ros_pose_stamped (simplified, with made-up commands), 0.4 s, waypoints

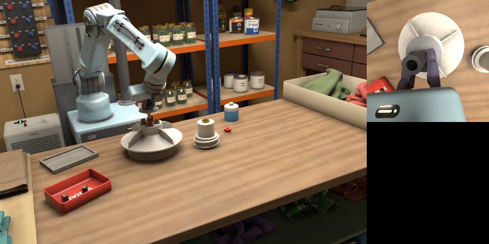R 554 111 168, -57 0 -82, -1 100 1, 19. Base. Camera 1591 -224 521, -86 37 -37, 42 91 -6
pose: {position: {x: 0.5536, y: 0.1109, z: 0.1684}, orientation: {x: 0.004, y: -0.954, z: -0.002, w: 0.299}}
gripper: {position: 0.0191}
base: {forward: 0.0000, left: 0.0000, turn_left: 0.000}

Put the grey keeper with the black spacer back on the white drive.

pose: {position: {x: 0.5538, y: 0.1109, z: 0.1387}, orientation: {x: 0.003, y: -0.954, z: -0.001, w: 0.299}}
gripper: {position: 0.0097}
base: {forward: 0.0000, left: 0.0002, turn_left: 0.000}
